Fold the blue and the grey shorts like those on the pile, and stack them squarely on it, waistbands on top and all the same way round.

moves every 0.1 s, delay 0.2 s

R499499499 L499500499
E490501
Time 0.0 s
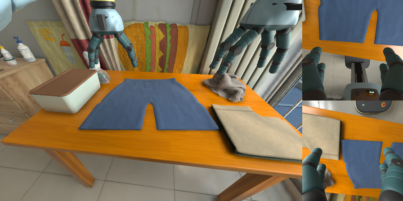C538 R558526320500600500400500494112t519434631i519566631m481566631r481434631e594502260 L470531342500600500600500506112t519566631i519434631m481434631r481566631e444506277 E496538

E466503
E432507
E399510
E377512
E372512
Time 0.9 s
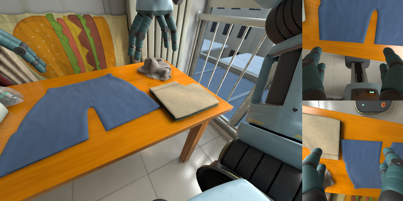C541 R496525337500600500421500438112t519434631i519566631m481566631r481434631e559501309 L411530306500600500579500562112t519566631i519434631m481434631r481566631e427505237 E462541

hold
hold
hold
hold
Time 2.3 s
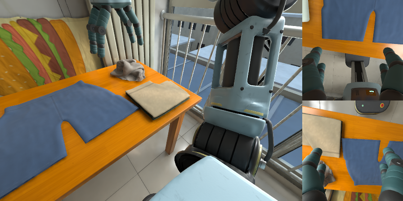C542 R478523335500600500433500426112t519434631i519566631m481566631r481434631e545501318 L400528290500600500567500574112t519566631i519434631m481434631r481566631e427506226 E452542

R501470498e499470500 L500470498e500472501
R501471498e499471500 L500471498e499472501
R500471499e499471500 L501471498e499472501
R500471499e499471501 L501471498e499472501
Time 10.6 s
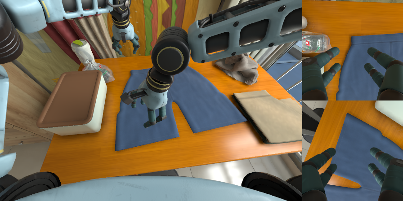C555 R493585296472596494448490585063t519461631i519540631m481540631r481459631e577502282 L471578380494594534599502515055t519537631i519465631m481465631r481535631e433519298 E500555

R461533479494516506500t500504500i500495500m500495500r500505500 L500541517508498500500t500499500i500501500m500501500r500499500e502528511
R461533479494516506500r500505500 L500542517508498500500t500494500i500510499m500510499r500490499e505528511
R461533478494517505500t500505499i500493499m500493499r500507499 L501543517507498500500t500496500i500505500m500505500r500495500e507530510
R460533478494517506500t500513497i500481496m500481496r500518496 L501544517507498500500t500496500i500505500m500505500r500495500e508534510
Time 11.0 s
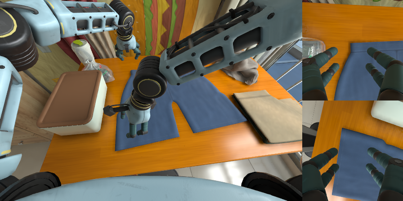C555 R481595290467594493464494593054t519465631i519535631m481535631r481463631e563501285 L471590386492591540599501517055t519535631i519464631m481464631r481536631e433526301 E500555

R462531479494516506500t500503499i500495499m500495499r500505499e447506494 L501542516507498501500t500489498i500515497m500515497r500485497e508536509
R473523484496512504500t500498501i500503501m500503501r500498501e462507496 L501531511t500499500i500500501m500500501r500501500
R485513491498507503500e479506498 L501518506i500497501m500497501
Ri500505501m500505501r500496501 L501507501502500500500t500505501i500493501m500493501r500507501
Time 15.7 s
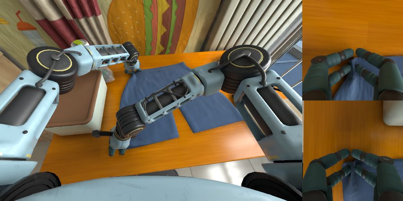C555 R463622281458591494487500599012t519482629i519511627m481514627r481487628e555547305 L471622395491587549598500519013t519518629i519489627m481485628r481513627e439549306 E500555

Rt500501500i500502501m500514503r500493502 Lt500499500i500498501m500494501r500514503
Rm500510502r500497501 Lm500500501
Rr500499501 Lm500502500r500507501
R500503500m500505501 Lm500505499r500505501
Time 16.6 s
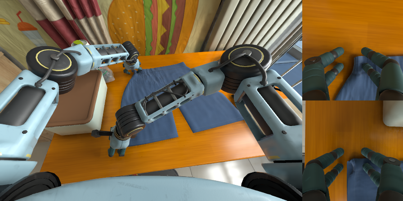C555 R463621281458591495487500599029t519477631i519523631m481528632r481474632e554547306 L471621396491587549598499519031t519523631i519476631m481474632r481528632e439548306 E500555

Rm500509504
Rm500515506 Lt500507502i500491503m500493503r500507503
Rt500496501i500508502m500514505r500490503 Lm500486504r500514505
Rt500500499i500501500m500510503r500494502 Lt500508503i500487505m500486505r500514505
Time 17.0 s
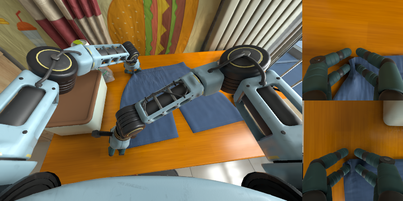C555 R463622281458591494487500599017t519482631i519515629m481514628r481485629e554547305 L471622396491587549598499519003t519512628i519493626m481490627r481511627e439548306 E500555

Rm500510503 Lm500494502r500512504
Rt500501500m500504502r500499501 Lm500499500r500506502
Rt500505499i500492498m500493498r500507498 Lt500495499i500508498m500509498r500494499
Rt500512497i500483494m500483494r500518494 Lt500489496i500518493m500519493r500483494
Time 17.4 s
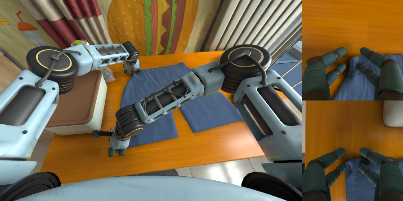C555 R463622281458591495487500599026t519479631i519521631m481520631r481478631e554547306 L471621396491587549598500519025t519521631i519480631m481478631r481520631e439548306 E500555

Rt500517493i500474489m500473488r500527488 Lt500483494i500526489m500526489r500475489
Rt500497501i500504502m500504502r500498501 Lt500502502i500495502m500496502r500504502
Rm500513505r500489505 Lm500488504r500511504
Rt500493504i500512505r500490505 Lt500506503i500488505m500491504r500509504
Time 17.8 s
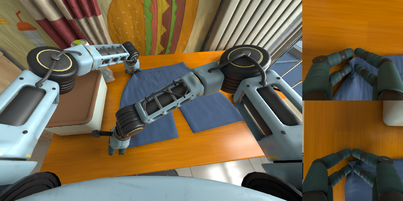C555 R463622281458591494487500599000t519491627i519504625m481507627r481491627e554547305 L471622396491587549598500519000t519509627i519497625m481492627r481509627e439548306 E500555

Rm500511504r500493503 Lr500508503
Rm500509503r500494502 Lr500506503
Rt500502499i500498499m500500501r500501500 Lt500498499i500502500m500501500r500501501
Rt500507498i500490497m500491498r500510497 Lt500493498i500509497m500509497r500493498
Rt500511495i500483493m500484493r500518493 Lt500488495i500517493m500518493r500485494
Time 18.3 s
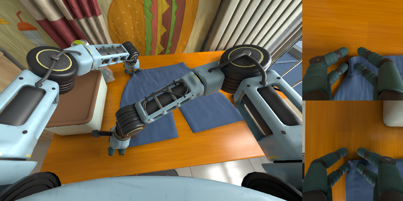C555 R463622281458591494487500599017t519483631i519516631m481515631r481484631e554547306 L471621396491587549598500519016t519516631i519484631m481483631r481514630e439548306 E500555

Rt500512495i500481492m500481491r500520491 Lt500487495i500520491m500520491r500481492
Rt500496502i500506503m500506502r500494502 Lt500505502i500494503m500495503r500505503
Rm500508503r500491503 Lm500492504r500507504
Ri500508504m500507503r500494503 Lt500505503i500493504m500494503r500506503
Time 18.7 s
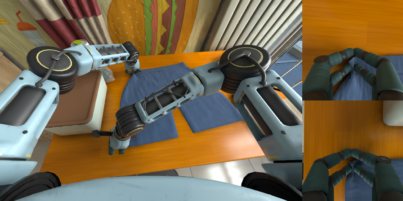C555 R463622281458591494487500599000t519492628i519504626m481508628r481492628e554547305 L471622396491587549598500519000t519507628i519496627m481492628r481509628e439548306 E500555

Rt500501500i500498500m500499501r500502500 Lt500498500i500502500m500503499r500499500
Rt500507497i500489495m500491497r500510496 Lt500492498i500511496m500511496r500492497
Rt500514494i500479490m500481492r500520491 Lt500486494i500521490m500521490r500482491
Rt500518490i500473483m500474484r500527484 Lt500484492i500523487m500524487r500477488
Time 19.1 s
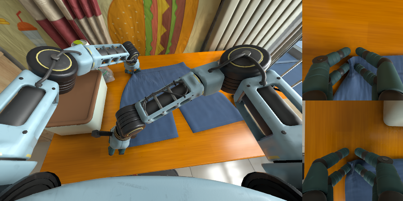C555 R463622281458591494487500599007t519487631i519510630m481510629r481490630e554547306 L471621396491587549598500519006t519512631i519490630m481488630r481510630e439548306 E500555

Rt500514492i500479487m500476485r500525485 Lt500488494i500517490m500520489r500480489
Rt500498501i500503502m500500501r500501500 Lt500501501i500499501m500502500r500499500
Rt500504499i500493497m500490496r500510495 Lt500496499i500506498m500509497r500492497
Rt500511495i500484491m500481490r500520489 Lt500492496i500512494m500515493r500486494
Ri500482490m500479489 Lt500492497i500512495m500513494r500487495
Rt500499502i500502503m500505502r500496502 Lt500499502i500500502m500496502r500504502
Rt500500502 Lt500499502
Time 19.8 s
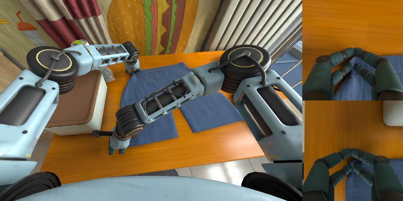C555 R463622281458591494487500599000t519492629i519503628m481507629r481493629e554547306 L471621396491587549598500519000t519507629i519496629m481492629r481509629e439548306 E500555

Rt500501502i500501503r500496502 Lt500497501i500502502
Rt500503501i500497501 Lt500494500i500504501
Rt500505500i500496500 Lt500493499i500506499
Rt500506500i500495500 Lt500496498i500504498m500501500r500501501
Rt500507499 Lt500491495i500514493m500511496r500492497
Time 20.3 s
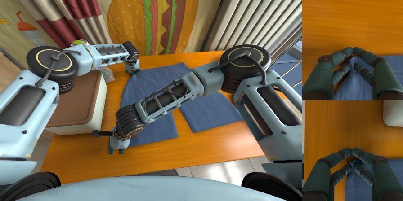C555 R463622281458591494487500599000t519491632i519505631m481509629r481491630e554547306 L471621396491587549598500519000t519507632i519494632m481490631r481510630e439548306 E500555

Rt500505498i500496498m500502501r500499500 Lt500483490i500525485m500522489r500481491
Rt500511495i500483492m500490497r500511496 Lt500476486i500535476m500531481r500471483
Rt500519489i500472482m500479489r500522488 Lt500476485i500536474m500531480r500470481
Rt500525484i500463473m500470481r500530480 Lm500531479r500470481
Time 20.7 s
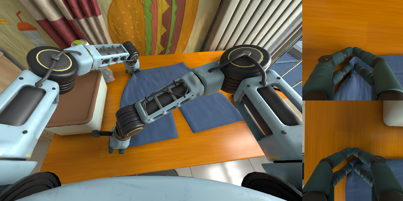C555 R463622281458591494487500599000t519494632i519506633m481509629r481491630e554547306 L471621396491587549598500519000t519505631i519495632m481492630r481509630e439548306 E500555

Ri500464473 Li500535474
hold
hold
Rt500521487i500467476m500475484r500527483 Lt500479488i500532478m500528483r500473484
hold
Rt500523486i500465474m500472482r500529481 Lt500477486i500535475m500530480r500471482
Li500535474r500470481
Rt500523485i500464473 Lm500531479
hold
hold
Rm500471481
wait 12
R502491500 L500498499
R503481500e508488500 L500495499
R506472501e511483499 L501491499
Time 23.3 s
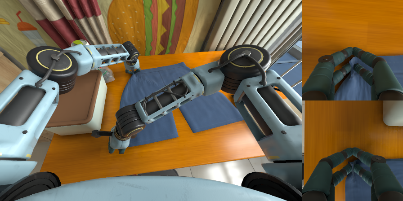C555 R463622281458591494487500599000t519495631i519505632m481507629r481493629e554547306 L471621396491587549598500519000t519505631i519495632m481492630r481509629e439548306 E500555

R508468501 L502488498
R511467501 L503487498
R512468501 L503487498
R513469501 L503488499
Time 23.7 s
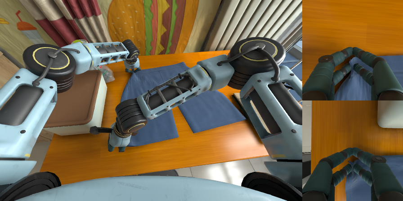C555 R465614281458591494487500599000t519495631i519505632m481507629r481493629e557543305 L471619395491587549598500519000t519505631i519495632m481492630r481509629e439547306 E500555

R514469502 L503489498
R515469502500500501500 L503489498
R516470503 L503489498
R518471503 L503489498501499501500
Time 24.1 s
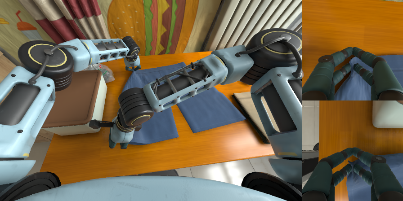C555 R469604282458591494487500599000t519495631i519505632m481507629r481493629e563538304 L472616395491587549598500519000t519505631i519495632m481492630r481509629e439545306 E500555

R519472503500499501500e526488493 L503489498
R521473503e528492493 L503490498
R522474504500499501500e530494492 L503490498500500500500
R523475504499499501500e530496491 L503491498
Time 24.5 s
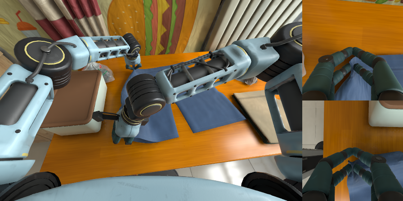C555 R474595283457590494487500599000t519495631i519505632m481507629r481493629e570535303 L473612395490586549598500520000t519505631i519495632m481492630r481509629e439543305 E500555

R523476504499499501500 L503491499
R524477504 L504491499
R524477504500499501500 L504491499
R525478505500499501500 L504491498
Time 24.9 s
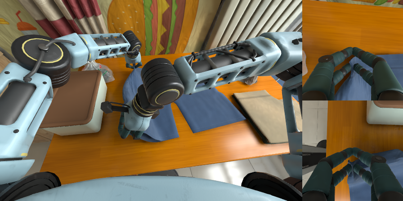C555 R481587284456589493486500599000t519495631i519505632m481507629r481493629e580533300 L474610395490586549598500520000t519505631i519495632m481492630r481509629e439542305 E500555

R525478505 L504491498
R525478505 L504492498
R525478504500499501500 L503492498
R525478504 L503492498
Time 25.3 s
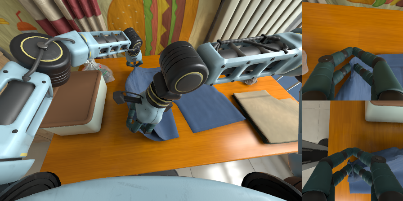C555 R489580286454589493485500599000t519495631i519505632m481507629r481493629e589533296 L475607395490586549598500520000t519505631i519495632m481492630r481509629e440541305 E500555

R524479504 L503492498
R518484503
hold
L500498499
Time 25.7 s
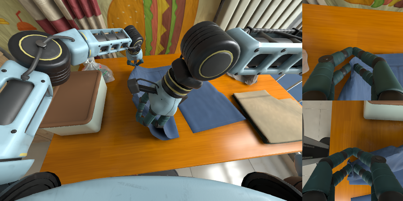C555 R497574288453588493484500599000t519495631i519505632m481507629r481493629e597533291 L476605395490586549598500520000t519505631i519495632m481492630r481509629e440540305 E500555

hold
hold
hold
hold
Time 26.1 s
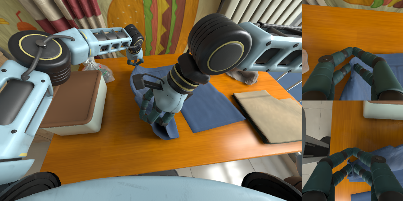C555 R498572288454588493484500599000t519495631i519505632m481507629r481493629e599533290 L476605395490586549598500520000t519505631i519495632m481492630r481509629e440540305 E500555

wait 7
B501496500
B504487500
B508475500
B511463500
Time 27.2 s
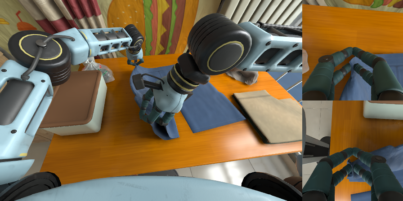C555 R498572288454588493484500599000t519495631i519505632m481507629r481493629e600533290 L476605395490586549598500520000t519505631i519495632m481492630r481509629e441540305 E500555

B514453500
B517445501
B519439501
B519436501
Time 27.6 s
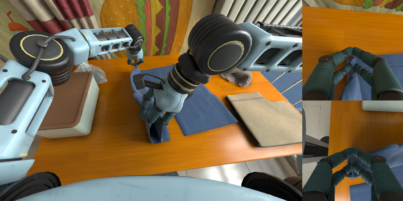C555 R499572289454588493484500599000t519495631i519505632m481507629r481493629e600533290 L477605395490587549598500520000t519505631i519495632m481492630r481509629e442540305 E500555

B520434500
B520435500
B519439500
B516445500
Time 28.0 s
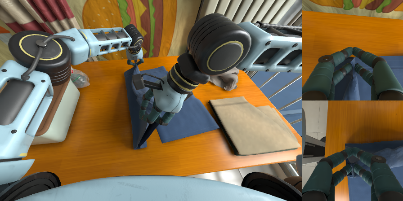C555 R498572288454588493484500599000t519495631i519505632m481507629r481493629e599533290 L476605395490587549598500520000t519505631i519495632m481492630r481509629e441540305 E500555

B514453500
B511463501
B508475501
B504487500
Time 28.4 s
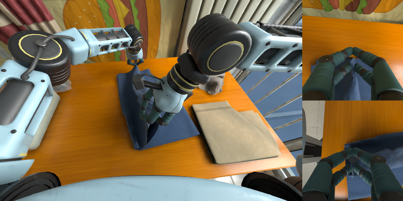C555 R498572288453588493484500599000t519495631i519505632m481507629r481493629e598533289 L476605394490586549598501520000t519505631i519495632m481492630r481509629e439539305 E500555

hold
hold
hold
hold
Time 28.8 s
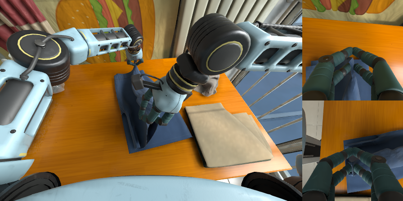C555 R498572288454588493484500599000t519495631i519505632m481507629r481493629e598533290 L476605394490586549598500520000t519505631i519495632m481492630r481509629e439539305 E500555

hold
hold
hold
hold
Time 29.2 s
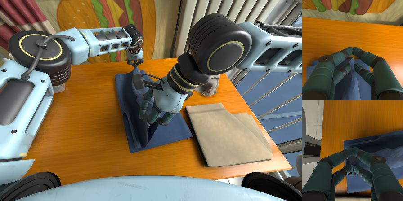C555 R498572288454588493484500599000t519495631i519505632m481507629r481493629e599533290 L476605395490586549598500520000t519505631i519495632m481492630r481509629e440540305 E500555

hold
hold
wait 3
R508504500500500501500 L501500499500500501500
R516509502500500502500 L502501499501500502500
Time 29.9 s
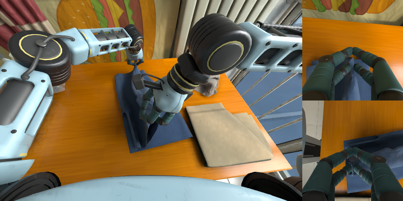C555 R498572288454588493484500599000t519495631i519505632m481507629r481493629e599533290 L476605395490586549598500520000t519505631i519495632m481492630r481509629e440540305 E500555

R523514504500500503500 L504502499501499503500
R526516504499499503500 L505502498502499504500
R526517504499499503500 L504502498502499504500
R525517504499499503500 L504502499502499504500
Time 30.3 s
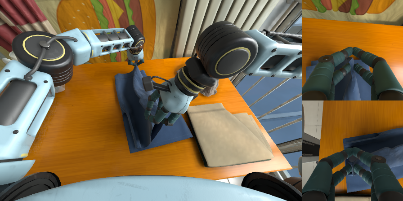C555 R503575289452587493484500599000t519495631i519505632m481507629r481493629e604536287 L477605395488586550598502520000t519505631i519495632m481492630r481509629e442540305 E500555

R525518504 L503503499501499504500
R525519504500500503500 L503503499501499504500
R524520503500500503500 L504504499501499504500
R523520503500500503500 L504504499502499504500
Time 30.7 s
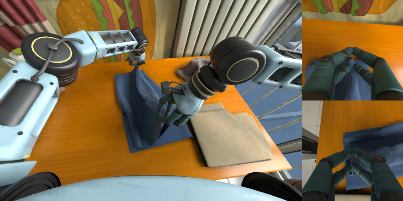C555 R511580291449585491483500599000t519495631i519505632m481507629r481493629e612542280 L478606395484585551597506521000t519505631i519495632m481492630r481508629e445541305 E500555

R522521502499499503500 L504504499502499504500
R522521503499499503500 L504505498502499504500
R521522503499499503500 L503505498501499504500
R520523503499500503500 L503505498501499504500
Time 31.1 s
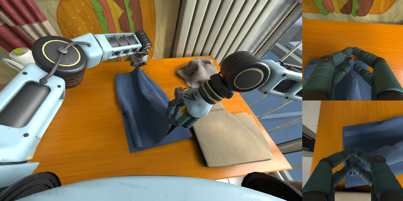C555 R518587292445583491483500599000t519495631i519505632m481507629r481493629e618547271 L480608395479583552597510523000t519505631i519495632m481492630r481508629e448542305 E500555

R519525502500500503500 L503506499501499505500
R518525502500500503500 L503506499501499505500e513516499
R518526502500499503500 L503507499501499505500
R517526502499499504500 L503507499500499505500
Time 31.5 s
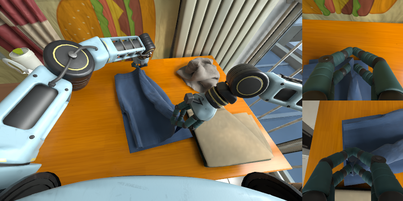C555 R524594293442581490482500598000t519495631i519505632m481507629r481493629e622551263 L481610395475581552596514524000t519505631i519495632m481492630r481508629e452544305 E500555

R516526502499499504500 L503508499500499505500
R515527501499500504500 L503508499500498505500
R514527501500500503500 L503508498501498505500
R513528501500500503500 L503508498501498506500
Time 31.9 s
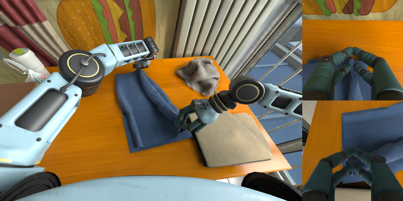C555 R530603294438578488481500598000t519495631i519505632m481507629r481493629e625553256 L482612395470580552595520525000t519505631i519495632m481492630r481508629e456549304 E500555

R512529500499499503500 L502509498501499506500
R510528500499499503500 L502509497501499505500e537533482
R507520499 Le529527484
R504511500500500501500
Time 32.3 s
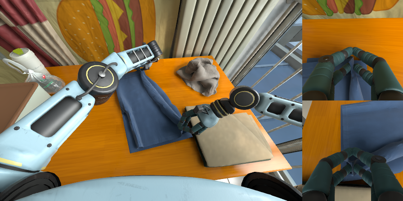C555 R534611295435575487481500598000t519495631i519505632m481507629r481493629e625554252 L483615395464578552593525527000t519505631i519495632m481492630r481508629e464556302 E500555

R501504499 L498500496
Le503503499
R499500499 L498500497500500500500
hold
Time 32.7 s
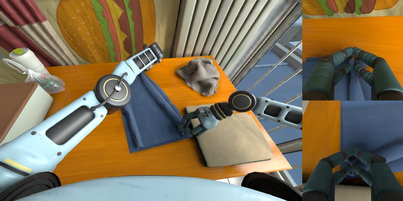C555 R535615295434574487481500598000t519495631i519505632m481507629r481493629e625555251 L483616395463577552592527527000t519505631i519495632m481492630r481508629e471562297 E500555

hold
L498499498
Le501502501
hold
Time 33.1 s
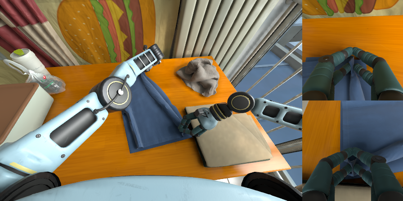C555 R535617295434574487481500598000t519495631i519505632m481507629r481493629e625555252 L483617395462577552592527527000t519505631i519495632m481492630r481508629e471563297 E500555

hold
hold
hold
hold
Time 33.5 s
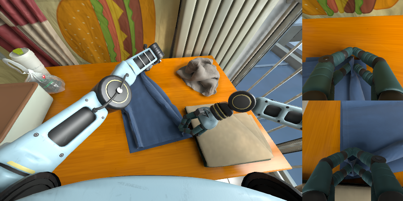C555 R535615295434574487481500598000t519495631i519505632m481507629r481493629e625555251 L483616395462577552592527527000t519505631i519495632m481492630r481508629e471562298 E500555

hold
hold
hold
R498499499 L498499498
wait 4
Rt500521488i500467477m500474484r500527483 Lt500479487i500532477m500529481r500473483e497497502
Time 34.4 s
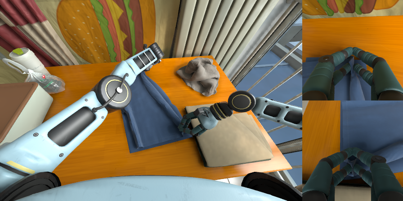C555 R535615295434574487481500598000t519495631i519505632m481507629r481493629e625555252 L483616395462577552592527527000t519505631i519495632m481492630r481508629e471562298 E500555

Rt500511494i500481488m500484493r500516492 Lt500489494i500519489m500518491r500483493e493492505
Rt500499499i500499497m500498500r500502500 L498499497t500501499i500501497m500504499r500497500
Rt500495500i500505499m500503502r500497502 Lt500505500i500495499m500498501r500502502
Ri500505499r500497501
Rt500497500m500503501r500497501 Lt500503500r500502501
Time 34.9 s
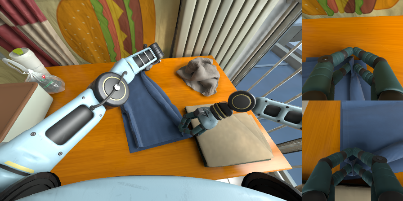C555 R535615295434574487481500598000t519493631i519506632m481508630r481492630e625555252 L483616395462577552592527527000t519507631i519494631m481491631r481509630e470560299 E500555

Rm500501500 Li500498500m500499500
Rr500499500
Rt500497500i500503500m500502500r500498500 Lt500503500i500497500m500498500r500502500
R500499499
Rt500498500 Lt500502500
hold
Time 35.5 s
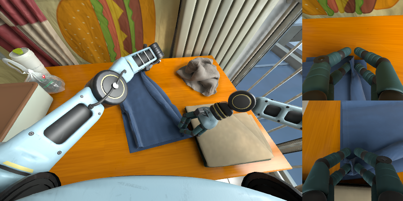C555 R535615295434574487481500598005t519489631i519511631m481511631r481489631e625555252 L483616395462577552592527527005t519511631i519489631m481489631r481511632e469559299 E500555

Rt500498500i500503500m500503500r500497500 L499498497t500502500i500497500m500497499r500502499
R500499500
Ri500502500 Li500498500m500498500r500502500
hold
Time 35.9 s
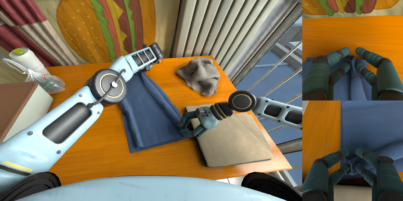C555 R535615295434574487481500598010t519487631i519513631m481513631r481487631e626555251 L483616395462577552592527527010t519513631i519487631m481487631r481513631e468558300 E500555

hold
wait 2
R500499499t500494500i500506500m500506500r500494500 L500500499501501498500t500506500i500494500m500494500r500506500
L502500498502502496500
Rt500489500i500511500m500511500r500489500 L503500498502503495500t500510500i500490500m500490500r500510500e481484508
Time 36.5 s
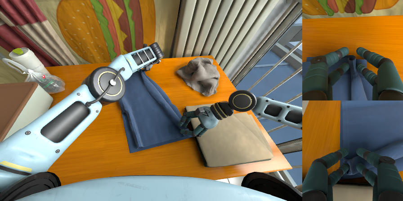C555 R535615295434574487481500598014t519485631i519515631m481515631r481485631e626555251 L483616395462577552592527527013t519515631i519485631m481485631r481515631e467557300 E500555

R500499499t500495500i500505500m500505500r500495500 L504499498502504494500t500504500i500495500m500495500r500505500
R500499499t500496500i500505500m500505500r500496500 L505499499503504493500t500502500
R501498500t500501500i500501500m500500499r500500499e500499500 L506499499503504493500i500501500m500502500r500498500e482492506
R501498500t500501500 L507499499503504493500t500495499i500508498m500509498r500491498e483495505
